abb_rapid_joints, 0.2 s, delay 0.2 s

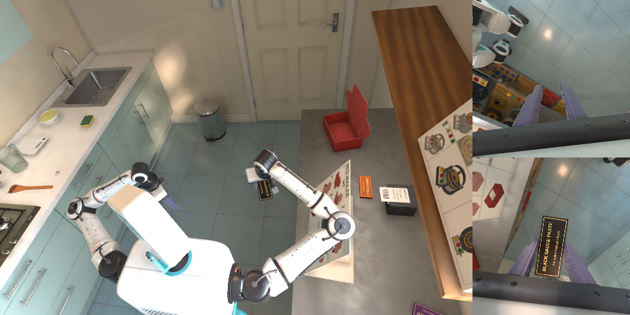R joints 102 52 -69 110 97 -98 40, 465 -202 297, 31 16 -94, -35 94 5, 53. L joints 94 55 -68 121 103 -100 24, 386 192 227, 10 -14 -98, 71 71 -3, 40. Torso joints 389. Base. Camera -240 -390 1279, 63 25 -73, 18 -97 -17
T_ROB_R: MoveAbsJ [102.0,52.2,-68.9,109.7,97.0,-98.4,39.8], vmax, fine, tool0;
T_ROB_R: g_MoveTo 53.4;
T_ROB_L: MoveAbsJ [93.9,54.9,-68.2,120.9,102.9,-100.2,23.6], vmax, fine, tool0;
T_ROB_L: g_MoveTo 39.7;
Set_torso [388.9];
Set_base [0.0,0.0,0.0];

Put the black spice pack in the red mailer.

T_ROB_R: MoveAbsJ [102.0,52.1,-69.0,109.5,97.0,-98.5,39.7], vmax, fine, tool0;
T_ROB_R: g_MoveTo 49.7;
T_ROB_L: MoveAbsJ [93.8,54.8,-68.3,120.7,102.8,-100.2,23.5], vmax, fine, tool0;
Set_base [91.4,-0.1,-0.2];
